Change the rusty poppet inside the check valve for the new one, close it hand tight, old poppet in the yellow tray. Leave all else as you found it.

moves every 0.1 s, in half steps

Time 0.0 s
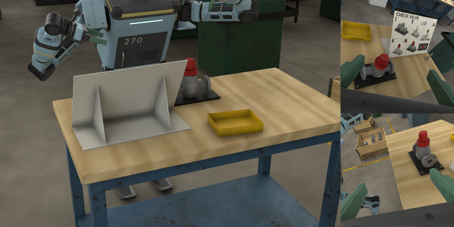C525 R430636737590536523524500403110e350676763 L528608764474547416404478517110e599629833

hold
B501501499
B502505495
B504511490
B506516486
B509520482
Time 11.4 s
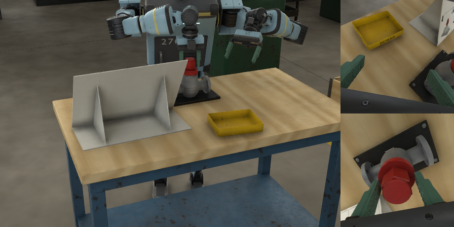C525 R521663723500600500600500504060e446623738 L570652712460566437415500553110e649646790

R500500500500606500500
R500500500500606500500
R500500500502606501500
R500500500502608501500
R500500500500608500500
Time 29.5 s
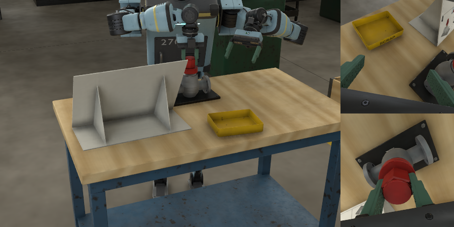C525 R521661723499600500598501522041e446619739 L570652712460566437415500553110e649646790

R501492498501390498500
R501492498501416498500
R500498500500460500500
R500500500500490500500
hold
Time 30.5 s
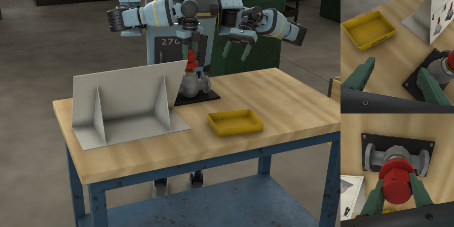C525 R521653723500600500576500565041e447615739 L562651715456566439419500559069e647647786

R483438481500518500500e492454512 L409488527500518500500
R466450466500532500500e480460513 L405490527499520502500
R447484458500548500500e459472511 L403504527500522500500
R434518461500558500500e444494507 L403512527500522500500
R423548470500564500500e430514505 L408518526500520500500
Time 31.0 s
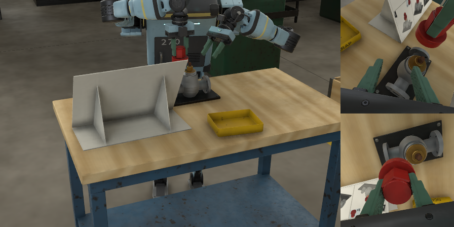C525 R508649714500600500596500529041e439607742 L536651722445566449432500573050e634649771

R420566480500564500500 L418520525499516502500
R419570486500564500500 L441514519499512502500
R420572488500564500500 L463510513500508500500
R421572486500564500500 L482504505
R419572486500564500500 L496502501500502500500
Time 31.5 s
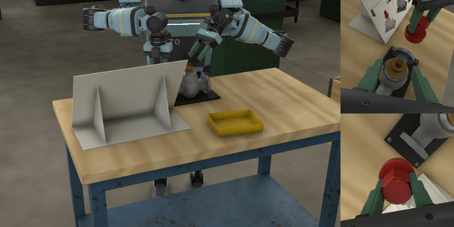C525 R485669710501600500595499469041e419616745 L524654726441566453438500578050e625652763

R419572486502566501500
R421572486502564501500
R430566489500556500500
R443560490500544500500
R466550495500528500500
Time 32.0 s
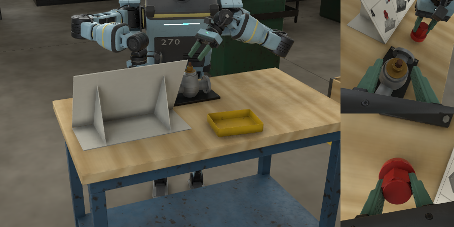C525 R467687707501600500568500426041e404626751 L525654726441566453438500579050e626652764

R486538498499512502500
R496524499499504502500
R500514500
R500506500
hold
hold
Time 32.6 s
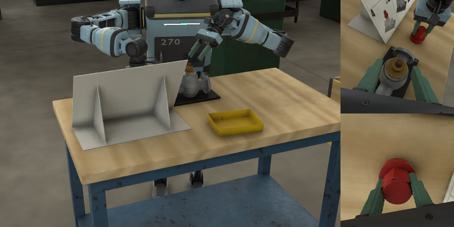C525 R466692707500600500565500424041e404629752 L525654726441566453438500579050e626652764

R500504500500500500525
hold
hold
hold
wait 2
R500494500 L496504499500500500492
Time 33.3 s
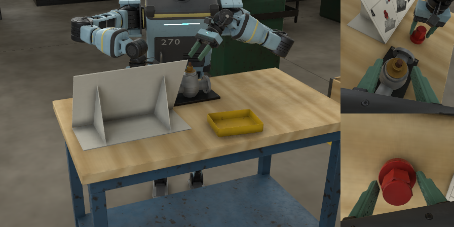C525 R466692707500600500565500424066e404629752 L525654726441566453438500579050e626652764

R500484500 L492510498
R499466498499502498500 L487522494
R495446496497504497500 L480532490
R480444488493518496480 L478536490
R459454476486536490500 L480534490
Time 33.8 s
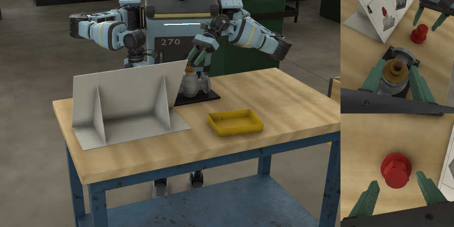C525 R464682705502600497560497420066e401625754 L521661724441566454438500579042e623656763

R437468466480554482500 L486526492
R423478458476570475500 L491516493
R416484452476576468500e432510566 L497508497
R412486450477576462500e437512570
R412484450479574457500e443518571 L500500500500500500460
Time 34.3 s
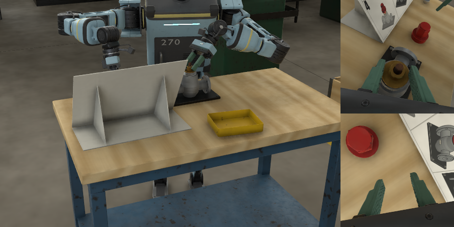C525 R443676694517594470497470405046e384627770 L518665723441566454438500579042e621659762

R412484452482572453500e453520566 L500498500500500500460
R410484452485570448500 L500500500500500500463
R410482452487566444500 L500502500
R413482453489562443500
R419482456491556442500
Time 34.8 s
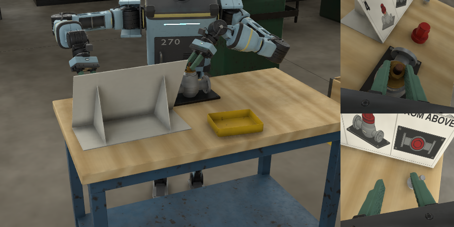C525 R419671681531576442428479434046e374632785 L518664723441566453438500579025e621658762

R433486465493544450500
R453492476495528465500
R475494487495516480500
R490498493
hold
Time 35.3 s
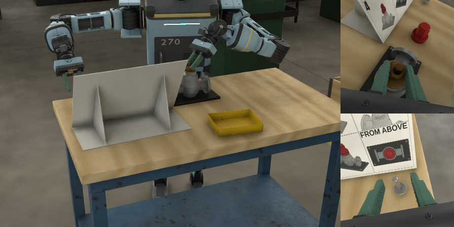C525 R407669676535563431411500455046e373634789 L518664723441566453438500579025e621658762

hold
R502500501
L500496500
L500486500
L498466499
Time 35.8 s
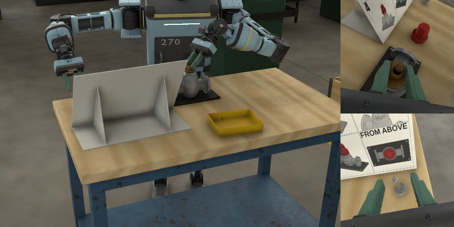C525 R408669675535563431411500455046e373634789 L518663723441566454438500579025e621658762

L498444499
L502432499
L509432496500498500500
L527450485500494500500
L552476471500490500500
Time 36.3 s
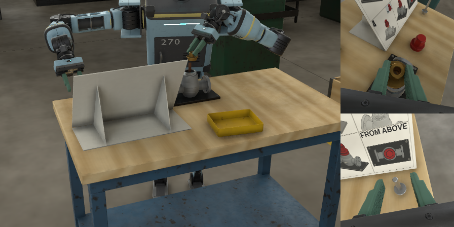C525 R408669676535563431411500455046e373634789 L522648721442566452436500577025e620648759

L571508460499486502500
L579534454499484502500
L577556455498482499500
L572572458499480498500
L567580461500480500500
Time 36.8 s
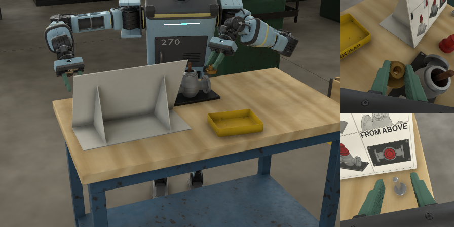C525 R408669676535563431411500455046e373634789 L542661708451566443424500565025e633654770

L567580461500482500500
L569582461500482500500
L568582463500482500500
L564578466500482500500
L554570469498484499500
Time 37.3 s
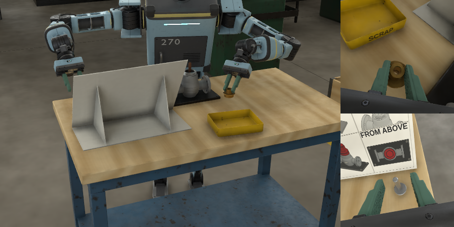C525 R408669676535563431411500455046e373634789 L560683698461566435414500552025e639661781

L539560480498490499500
L521546491500494500500
L507532498
L501520498
L500510500
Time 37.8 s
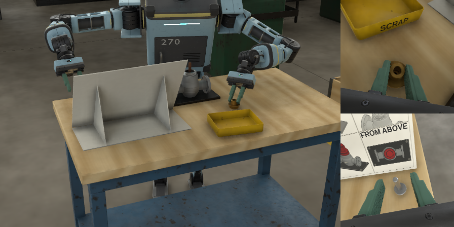C525 R408669676535563431411500455046e373634789 L564693695463565434412500548025e640665785

hold
hold
L500508500502500499519
hold
hold
hold
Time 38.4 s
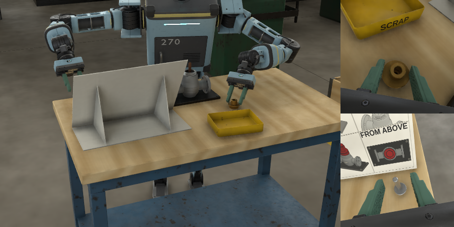C525 R408669676535563431411500455046e373634789 L564693695463565434412500548044e640665785

R500502500501500498490 L499502502
R505510495 L504492509
R509520490 L506480516
R517536484 L503458528500502500500
R521548477 L496440538500506500500
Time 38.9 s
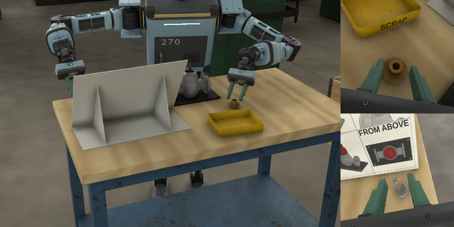C525 R410673674535563431411501455036e374635787 L565689699463566434413500549044e642663786

R521548477e514508471 L471432544498512499500
R516540480e513506477 L444432545498518501500
R510524486e509504484 L425432545498522501500
R504516493 L419434546499522502500
L414440547499524502500
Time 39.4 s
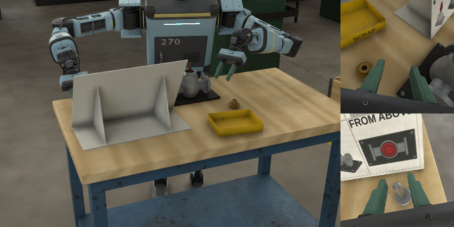C525 R413683669535563431411500455036e377637781 L550670712452564440422500562044e640658781

R500500500500500500464 L410448547497524503500
R500500500 L407456551497522503500
L407464549499522502492
R500500500 L414480532499518502500
L426496511499512502500
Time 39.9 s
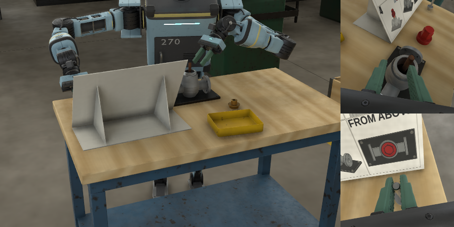C525 R414683669535563431411500455011e377637781 L526660724440562450436500577036e628656767

L446512493
L465522484500502500500
L481522486500502500500
L491514493
L499506498
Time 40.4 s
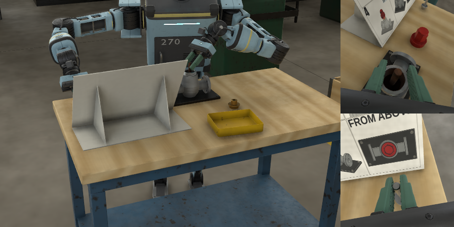C525 R414683669535563431411500455011e377637781 L517664722438562452438500579036e621659763

hold
hold
L500500500500500500464
hold
hold
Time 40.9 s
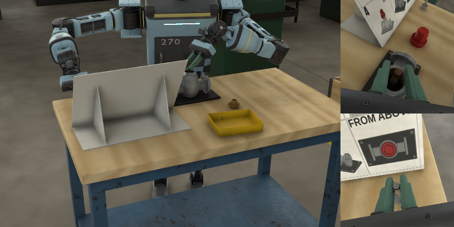C525 R414683669535563431411500455011e377637781 L517664722438562452438500579018e621659763

hold
hold
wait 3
R500490500 L500490500
R501478502 L500476500
R514462508500496500500 L500454500
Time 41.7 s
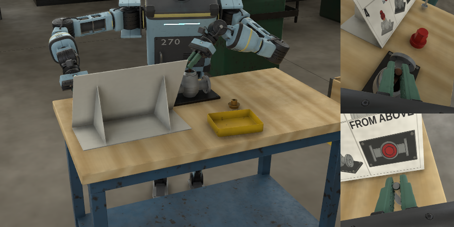C525 R414681669535563431411501455011e376637782 L517662722438562452438500579011e620658762

R530454519500492500500 L500440500
R552456535500488500500 L505434495500498500500
R570462547500482500500 L513438483499494502500
R582468554500480500500 L526456458499486502500
R588470558500478500500 L542476433500480500500
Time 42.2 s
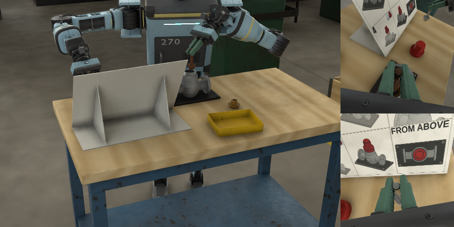C525 R429670679544564436417500444011e375634785 L520647717441562448434500575011e619649758

R588472558500478500500 L554498418500474500500
R588472558500478500500e501486498 L560516411500470500500
R588472558500476500500 L561530407498470499500
R588470558500476500500 L561534409498470499500
R587472560500478500500 L561536409500470500500
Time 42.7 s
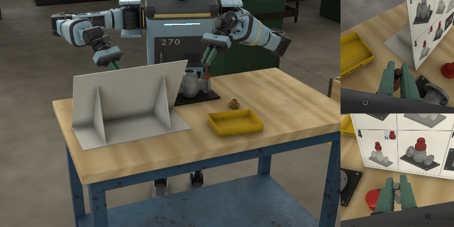C525 R453663694556564447431500427011e375631784 L535651693456562435417500556011e621650760

R587470560501478498500 L558536410500470500500
R585472559501478498500 L558536410500470500500
R586472557500478500500 L560536411500470500500
R588472558500478500500e522482465 L560534411498470499500
R585470559500478500500e522478467 L560536413498470499500
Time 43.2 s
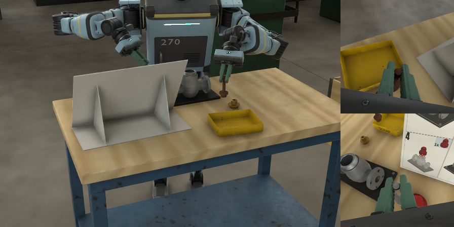C525 R477655710566564460447500415011e379629777 L551661667476562425405500530011e617652758

R585470559500478500500e525478461 L557534416500472500500
R585472559500478500500 L553532423500474500500
R582474556500478500500 L539524442498480499500
R573474552501480498500 L525514463498486499500
R553480540501486498500 L511504482
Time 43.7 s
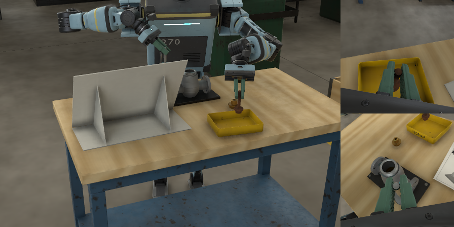C525 R500648725573564474465501406011e388623766 L563668649492562422400500510011e610652754

R532488526498492499500
R515492513498496499500
R505496504
hold
hold
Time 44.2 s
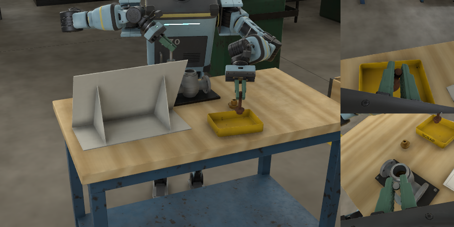C525 R504646728574563476469500405011e390622763 L563668648493562422400500509011e609652754

R511500497 L494508500
R527500493 L488518499
R548502484e541486466 L484534498
R567502477 L484546498
R570504478 L488550499
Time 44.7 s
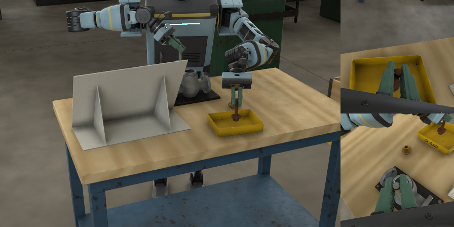C525 R516647724574563476469500405011e399620756 L559676648493562422400500509011e607656754

R564512480 L494542500
R543522487 L498526501
R522532494 L499512502
R507538498 L499508502
R500542500e501518498
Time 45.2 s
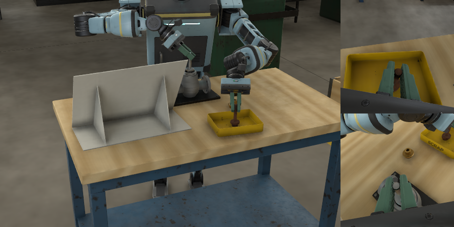C525 R525655722574563476469500405011e408623749 L559681648493561421400500509011e606658754

R498542499e498518499
R498540499e498518499
R500532500e498514499
R500526500
R500518500
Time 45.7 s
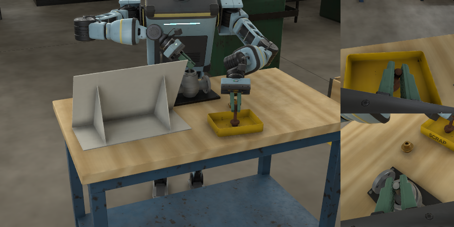C525 R524664722574563476469500405011e408628749 L559681648493561421400500509011e606658754

R500510500
hold
hold
R500504500502500501525 L500508500502500501525
hold
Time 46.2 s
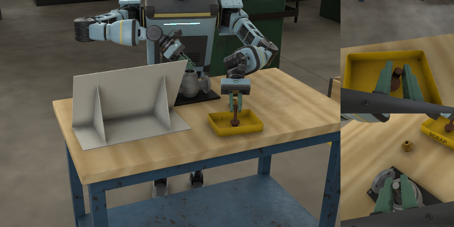C525 R524665722574563476469500405021e408628749 L559682648493562422400500509025e606658754

hold
hold
R498496499 L499498502
R493490502 L500488506
R487480503 L503476513
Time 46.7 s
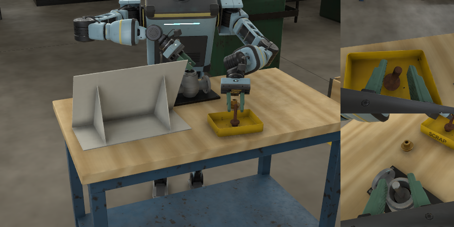C525 R523664722574563476469500405036e407628749 L559680649493562422400500509036e607658755

R476464506499498502500 L503458528
R463456506496496507534 L503450542502504501514
R445472497491488518500 L507464562502510499500
R431498487487478532500 L511488578502516499500
R417522477486468544500 L512512591502522499500
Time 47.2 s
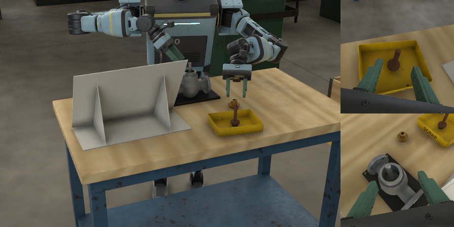C525 R509658721564574479482489402070e400622755 L561672665486563423402500518050e618657760

R409538468484460551500e492482508 L514526599504526499500e545510533
R406546465485454554500e501484502 L515532604504528499500
R404546465489450553500e507488498 L516534606502528501500
R403544467494450552500 L515534602502526501500
R403544467496448551500 L511530593504526499500
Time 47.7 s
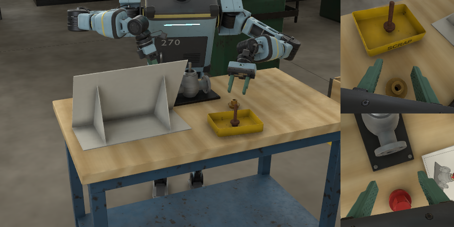C525 R483669712529595492534482407070e400620756 L566681693469565430409501541050e638661779

R408542466501448548500 L507522571504520499500
R415538470504454545500 L506516545502512501500
R436528476503466532500 L502508521502506501500
R461518485502478521500
R481510493501490511500 L500500500
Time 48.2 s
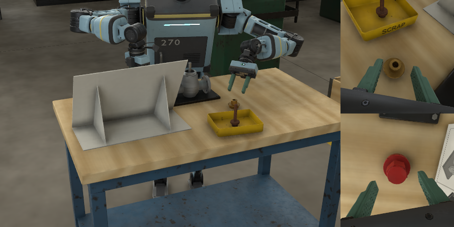C525 R466677707501600500565500424070e403620753 L567683701464566434412500548050e644659787

hold
hold
R498500499
R498502499500500500490 L500502500500500500492
R500510500 L499508496
R500520500e502498499 L496516491
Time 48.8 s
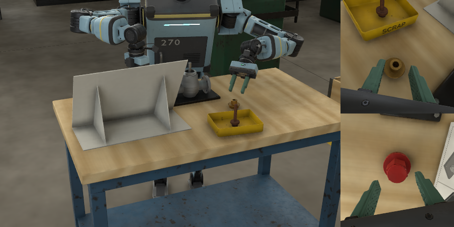C525 R466678707501600500565500424060e403620753 L567684701464566434412500548042e644659787

R498536499499500502500e501506498 L492526485
R498546499 L489532480
R500554500 L489534480
R500548500 L492530485
R500534500 L494520490
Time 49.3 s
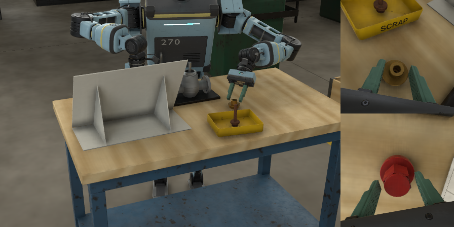C525 R465690706500600500565500424060e404625752 L564692696464566434412500548042e641663785

R500520500 L497510495
R500510500 L499504498
hold
R500500500
R500500500500502500460 L500498500500500500460
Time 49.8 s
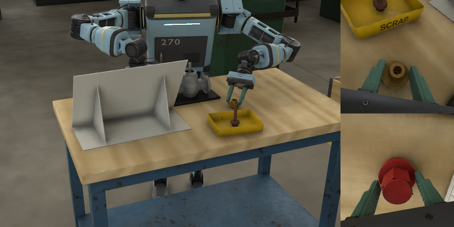C525 R465692707500600500565500424060e404626752 L564693695464566434412500548042e640664784

R500500500500502500460 L500500500500500500460
R500500500500500500460 L500500500500500500464
R500500500500500500460
hold
hold
L500490500
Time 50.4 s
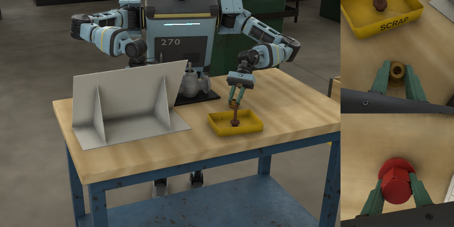C525 R465692707500600500564500423041e404626752 L564693695464566434412500548025e640664784

L498476501
L488450507498504499500
L475432516498508499500
L459424528500512500500
L442422538499514502500
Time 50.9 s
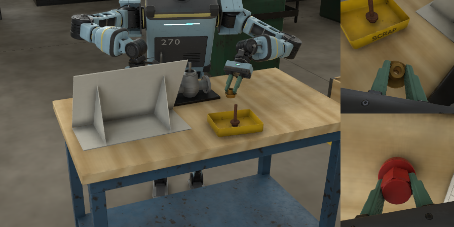C525 R465692707500600500564500424041e404626752 L559680699460566436415500553025e640659781

L434422544499516502500
L434422544500518500500
L434422544500520500500
L431422545500520500500
L431422545500518500500
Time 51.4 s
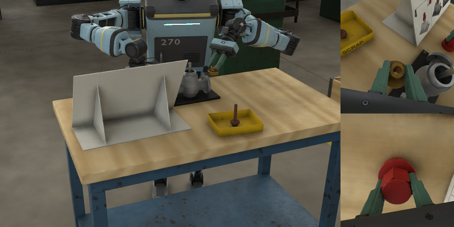C525 R465692707500600500564500423041e404626752 L541659712450566444425501567025e634652771

L434426544501518502500
L431444545501518502500
L432466543500518500500
L439494531500514500500
L452516516499508502500
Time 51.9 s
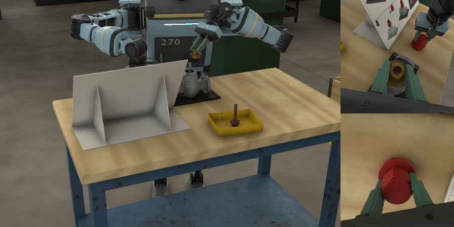C525 R465692707500600500564500423041e404626752 L523647723442566452437500577025e623646760

L470520504499504502500
L484510498
L495504496
hold
hold
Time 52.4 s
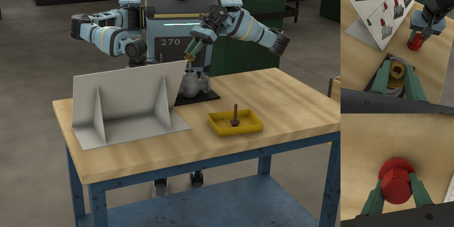C525 R465692706500600500564500424041e404626752 L519650723441566453438500579025e620648758

L500498500
hold
L500502500
L500506500
L500512500
L500518500
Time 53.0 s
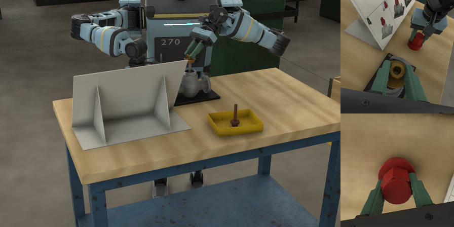C525 R465692706500600500564500423041e404626752 L518652723441566453438500578025e620649759

L500526500
L500534500
L500538500
L500538500
L500532500
